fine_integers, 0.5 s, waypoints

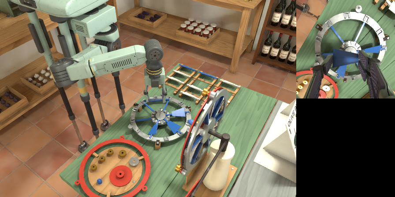R 597 -118 148, 1 0 -100, 81 59 1, 61. Base. Camera 1052 -776 907, -44 58 -69, 82 56 -5
59724,-11762,14843,14206,27929,43,6109,0,0,0

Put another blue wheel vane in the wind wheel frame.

56126,-17895,9700,12615,28787,-62,5401,0,2,0
